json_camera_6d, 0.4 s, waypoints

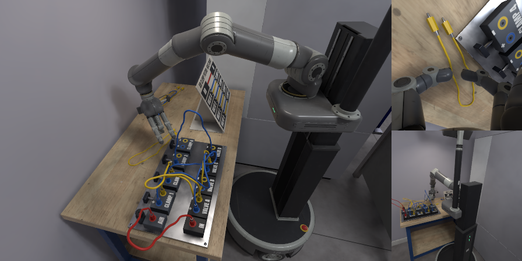R -179 1 1035, 21 84 50, 45 37 -81, 14, tips 0 -19 157, 30 122 159, 0 17 160, -30 125 157. Base. Camera 747, -2 -76 -65
{"arm": {"position": [-0.179, 0.001, 1.035], "rotation": [0.868, -0.398, 0.298, 0.449, 0.370, -0.813], "gripper": 0.014, "thumb": [0.000, -0.019, 0.157], "index": [0.030, 0.122, 0.159], "middle": [0.000, 0.017, 0.160], "ring": [-0.030, 0.125, 0.157]}, "base": [0.000, 0.000, 0.000]}

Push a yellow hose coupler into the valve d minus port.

{"arm": {"position": [-0.145, -0.015, 1.081], "rotation": [0.743, -0.531, 0.408, 0.599, 0.255, -0.759], "gripper": 0.014, "thumb": [0.000, -0.019, 0.157], "index": [0.030, 0.126, 0.155], "middle": [0.000, 0.017, 0.160], "ring": [-0.030, 0.124, 0.157]}, "base": [0.000, 0.000, 0.000]}
